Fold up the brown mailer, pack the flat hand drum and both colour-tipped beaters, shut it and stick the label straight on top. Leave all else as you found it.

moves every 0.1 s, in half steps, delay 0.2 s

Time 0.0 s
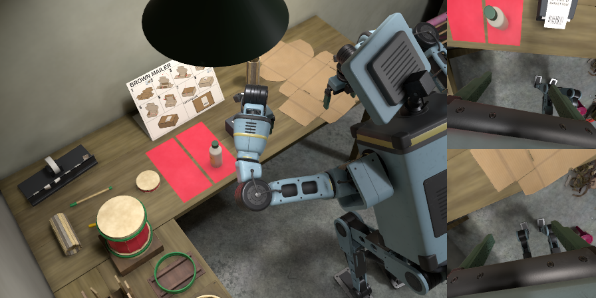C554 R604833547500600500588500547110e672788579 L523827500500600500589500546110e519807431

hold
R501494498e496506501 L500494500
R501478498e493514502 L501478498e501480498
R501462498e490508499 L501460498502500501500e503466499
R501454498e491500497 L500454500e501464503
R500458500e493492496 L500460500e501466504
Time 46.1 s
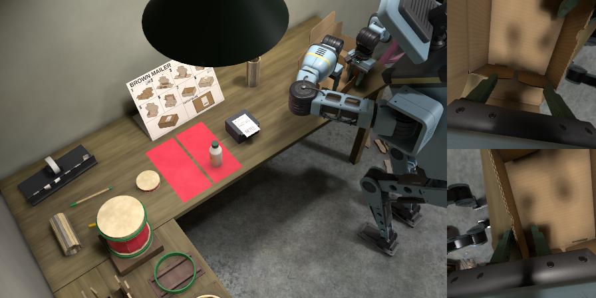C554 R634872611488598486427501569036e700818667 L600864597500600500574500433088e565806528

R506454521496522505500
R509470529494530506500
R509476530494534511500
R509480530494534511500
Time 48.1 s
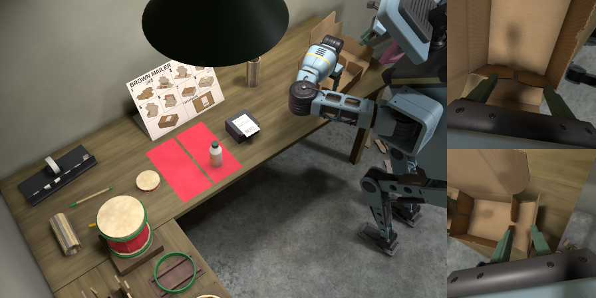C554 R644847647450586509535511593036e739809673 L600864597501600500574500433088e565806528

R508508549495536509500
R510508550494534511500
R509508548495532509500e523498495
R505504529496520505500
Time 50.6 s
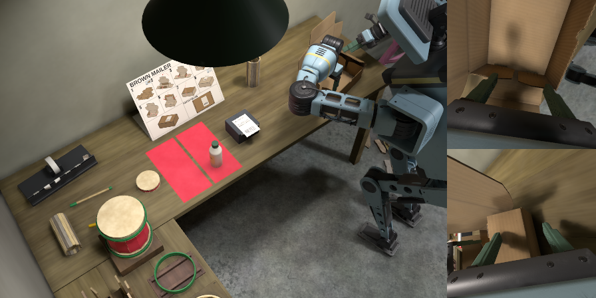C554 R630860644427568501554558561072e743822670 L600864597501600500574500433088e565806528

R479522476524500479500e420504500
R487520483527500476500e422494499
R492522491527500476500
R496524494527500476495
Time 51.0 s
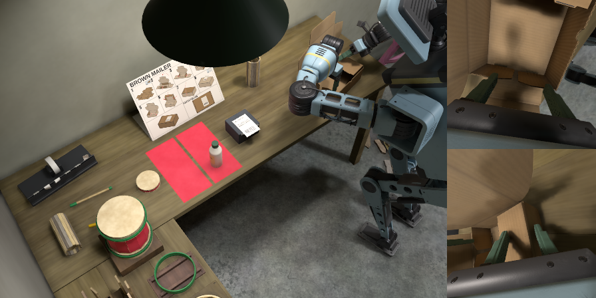C554 R624864637435575511560542568049e727826670 L600864597501600500574500433088e565806528

R499528497526498473500
R499530497526498475500
R501542503522500480497
R504550506516500484490e472510488
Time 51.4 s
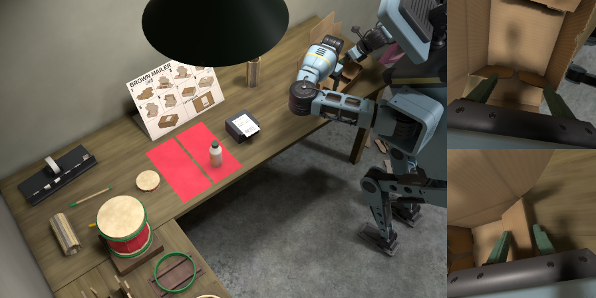C554 R623868636450582528565515574045e712825669 L600864597500600500574500433088e565806528

R507538511502500494460e504508499
R510518514490500505490e535504510
R513510513483500511490
R512506515485500512479
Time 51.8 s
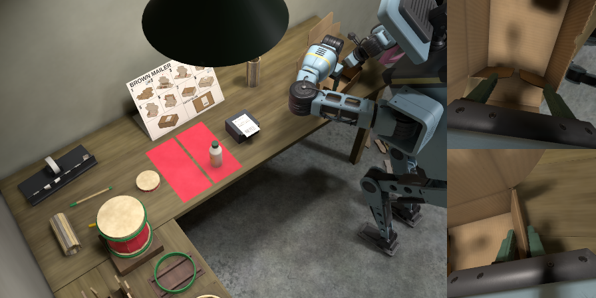C554 R624875638456583535566504575017e706826667 L600864596500600500574500433088e565806528

R508500513491500508500 L498512499
R504500508497500501500
R499500502506500496500
R498500499511500491500
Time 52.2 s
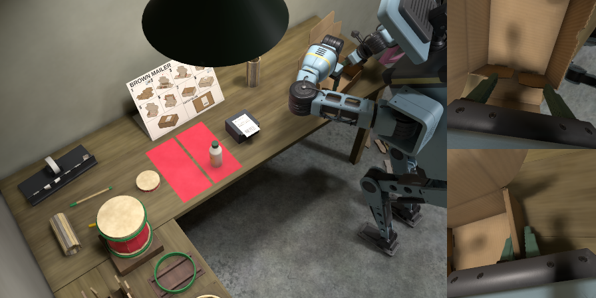C554 R626876640452583529566512574013e714827669 L600864597501600500574500433088e565806528

R496500499512498489500
R496500499512498489500
R499502502
R501506503504502495500
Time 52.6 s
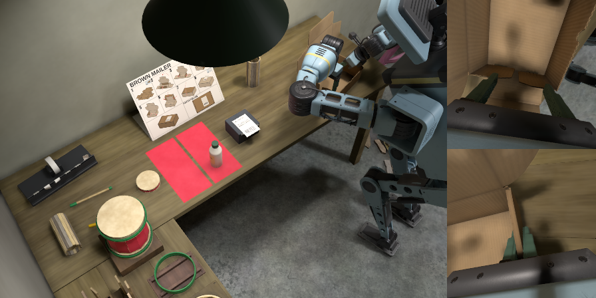C554 R626876640459583538565498576008e708826667 L600864596500600500574500433088e564806528

hold
R501506503
R501506503506504496507
R502506505510504489500
R504506508518502483500
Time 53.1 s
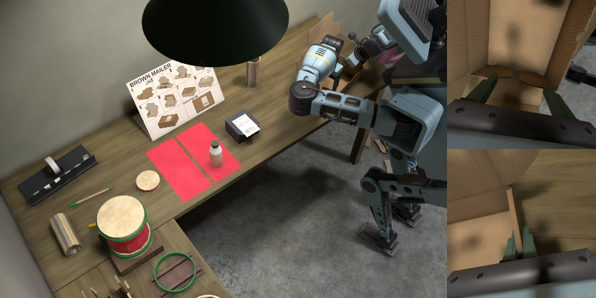C554 R626875640459583538565497576007e707826667 L600864597500600500574500433088e564806528

R506506508521502482507e460488488
R507508511521504482507
R506516508516504484507
R506526508510504489507
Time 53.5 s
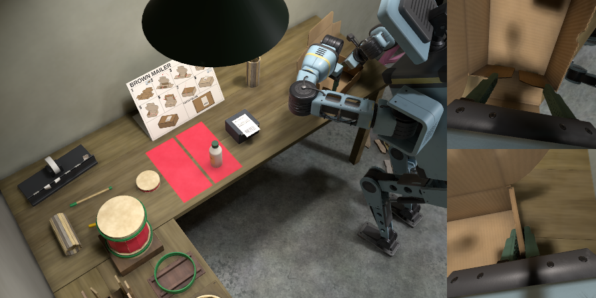C554 R626875640464582545564486576013e703825666 L600864596500600500574500433088e564806528

R504532508508504490507
R504536508507504492507
R504538508504504493507
R504538506504504493507 L500512500500500500500
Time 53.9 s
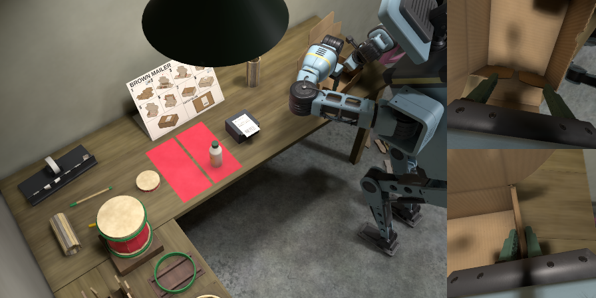C554 R627876640467581548564481575018e700825665 L600864597500600500574500433087e565806528

hold
R502536505504502495507
hold
hold
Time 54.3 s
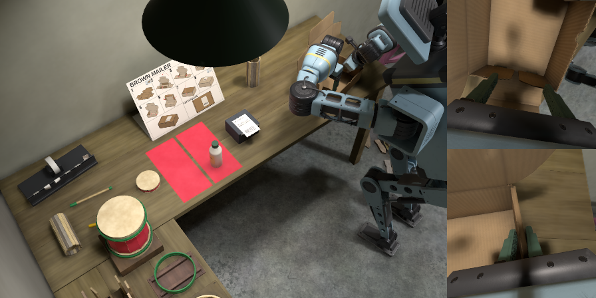C554 R627877640468581549564481574019e700825665 L600864597501600501574500433087e565806528

hold
R502534505
R502534505502502494517
hold
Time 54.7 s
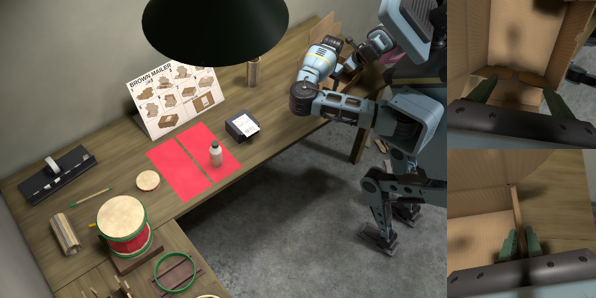C554 R627877640468581549564480574019e700825665 L600864596501600501574500433087e565806528

R500526506504502499500
L497512501
hold
hold
hold
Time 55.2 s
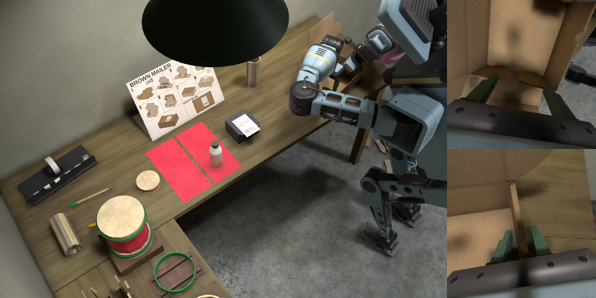C554 R627878640471582548563479575036e699825665 L600864596501600500574500433088e565806528

hold
R498522506
R498508506
R498496506503502503497
R496492505496502511500
R496496501485502518500e533498514
R496500499478500520500
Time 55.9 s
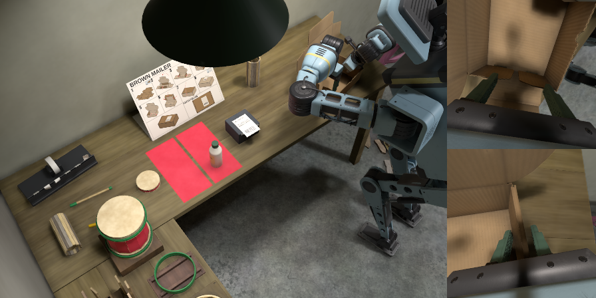C554 R627877640470582549564480574036e699825665 L600864597501600501574500433088e564806528

R497500497477500518500 L498510499500500500497
R498502499485500512497 L498488499503494499500
R498504499 L496462499504486499497
R500506500500500500497 L494458498509478499500
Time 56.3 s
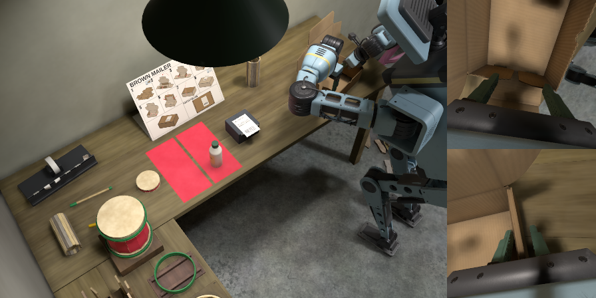C554 R626876640459583537566499575030e707826667 L600864596501600501575500433085e564806528

R500508500500500500500 L497474497514472496497
R501508503500500500497 L495482496515468494500
L493484496514466496497
R501506503500500500497 L492484497514466496500e491492470
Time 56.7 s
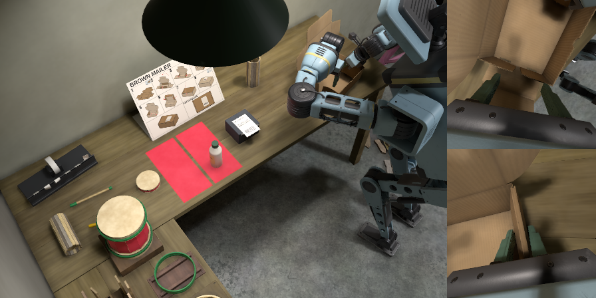C554 R626877640457583536566501575024e708826667 L599857596502600509586503448079e563804523

L495484496515468494497
R502506501501500498497 L495482496515468494500
L492482497514466496497
R500506500500500500497 L492484497512466496500
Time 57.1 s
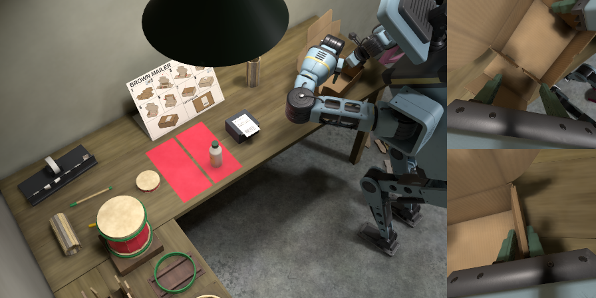C554 R626877640458583536566501575020e709827668 L598853595502598520596504472073e561803516

L491484495512468496497
R500506500502500501497 L488486492514468496500
L484488490514466496497
R500506500502500501497 L481492487515466494500
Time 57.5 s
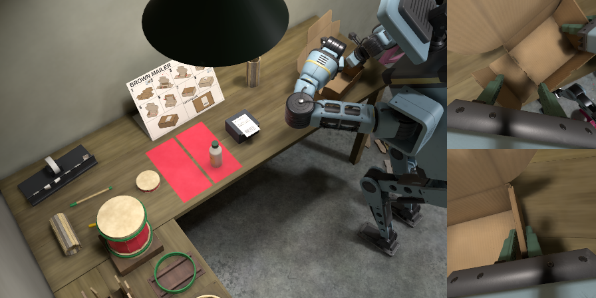C554 R626877640458583536566501575017e709827668 L596849594498595530600503498067e560803511

L479496487514468496497
R500506500502500501497 L474498483514468496500e499500460
L470498481514468496497
R501506503502500501497 L465502478514468496500
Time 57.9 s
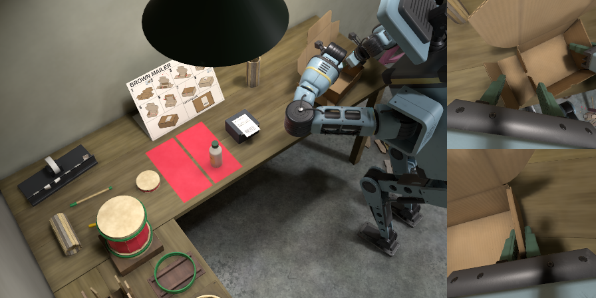C554 R626877640458583536566501575013e708827667 L592847591492592539597499523061e559804503

L464506475514466496497
R499506502502502501497 L462506474514466496500
L462506476514468496497
L462508474514468496500
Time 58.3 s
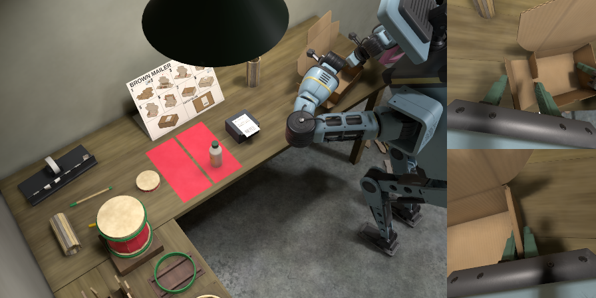C554 R626877640458583536566501575009e709827667 L584848586484587546588492547055e559806493

L462508474514466496497
L460508474513466494500
L462506474512468496497
L476504483509480499500
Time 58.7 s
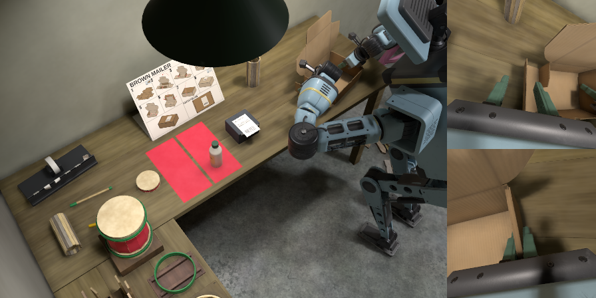C554 R626877640458583536566501575008e708827667 L576849580474583550573483566049e561808483

L491502495504494499497
L500500500500500500500
L502500501498500499497
hold
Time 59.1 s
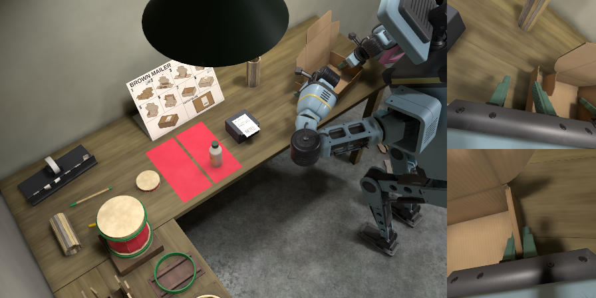C554 R626877640458583536566501575008e708827667 L572850577470581551564478573043e562810477

L499504502500500500496
L501528504503500499500e501506498
L506554508506498496526e503518499
L514546520511498491500
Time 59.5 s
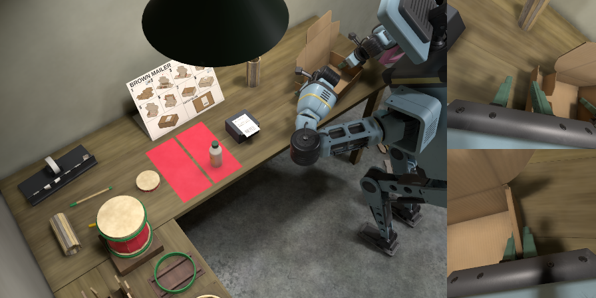C554 R626877640458583536566500575008e708827667 L572851578470581551564478573036e562810478

L527522532518500485540
L536504544522500480532
L544498551527500477500
L546502556527500477500
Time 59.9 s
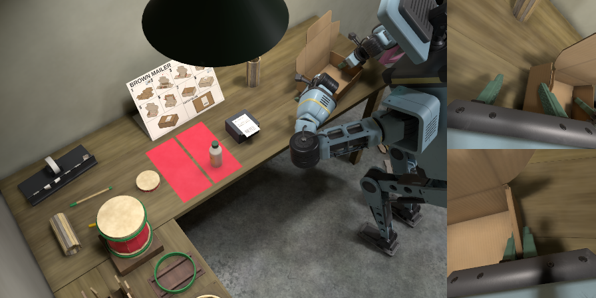C554 R626877640458583536566500575008e708827667 L576858583476578559561465571075e562814478

L547508554524500481493e498528529
L545512554515500488500
L543514553506500496481
L537518546494500506500
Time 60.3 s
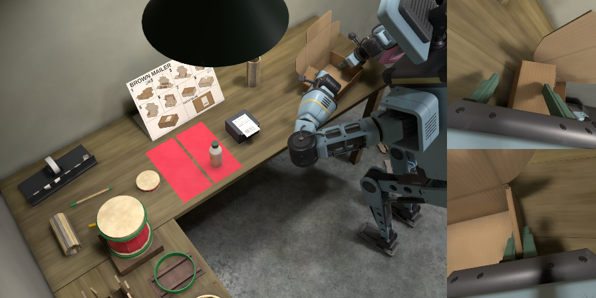C554 R626877640458583536566500575008e708827667 L586859595487568572554444563079e562820483

L530524536482502515483
L521524524475502519500
L516520516471500522500e501488583
L509522510471500524500e505484578
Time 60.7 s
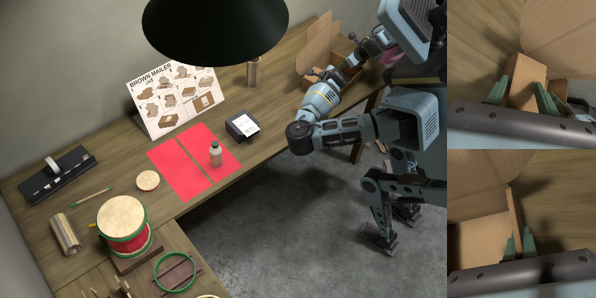C554 R626877640458583537566500575008e708827667 L594863604483573567557452567048e562825499

L503522503471500524496
L500522500471500522500
L502526501473500523500
L498538499476500519497
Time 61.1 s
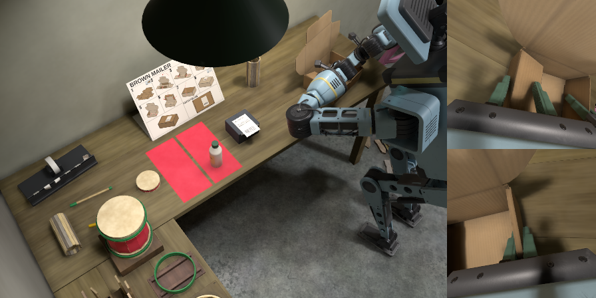C554 R626877640458583537566500575008e708827667 L595867605469581550563478574044e564823516

L495550496483500513490e511508529
L492540491495500502460
L491520489507500492500
L491514489512502485500
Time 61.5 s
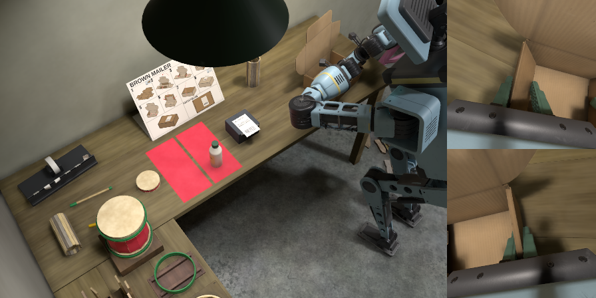C554 R626877640458583537566500575008e708827667 L595874605458582538565498576031e567823526

L494512492514502484500
R499506497 L494512492511500487500
hold
L497512497499500497500
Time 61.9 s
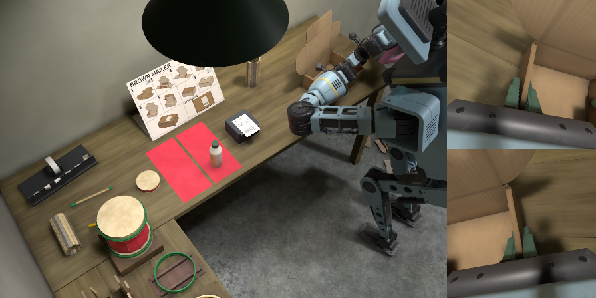C554 R626877640458583537566500575008e708827667 L593874602462582543565490576011e565824520

L497512497490500505500
L498512499487500508500
L498512499487500508500
L496512499488498504500
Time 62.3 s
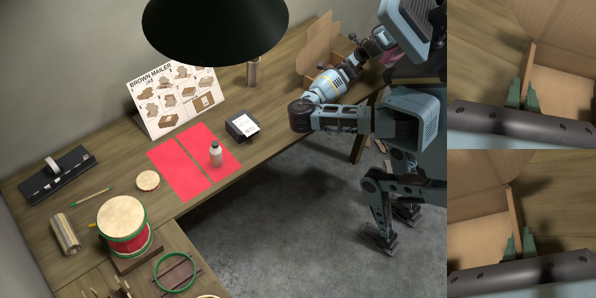C554 R626877640458583537566500575008e708827667 L593874602457582538565499576008e565823522

hold
L496512499493496502500
hold
hold
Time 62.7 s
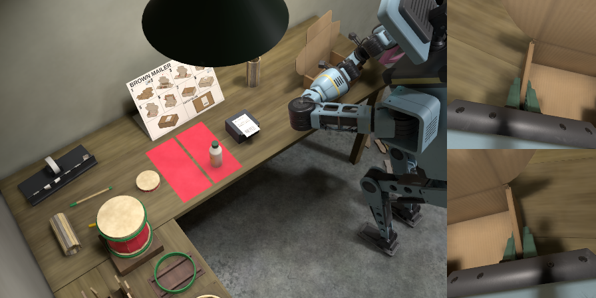C554 R626877640458583537566500575008e708827667 L593874602456582537566502575007e566823524

L495512496485496507507
L492512493478496514500e512488540
L491512490473494518500
L491514490475496517507
L492518493479496512507
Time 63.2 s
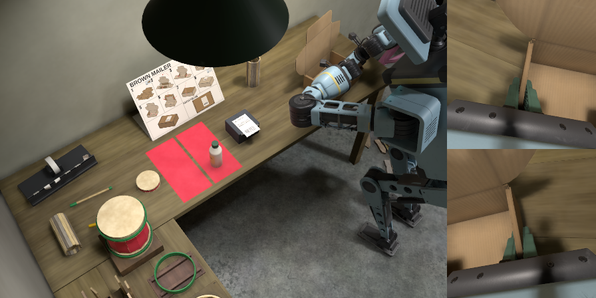C554 R626877640458583537566500575008e708827667 L593874602452581532566510574011e567822527

L492524493485494506507
L492530493490496503507
L494536494491496501507
hold
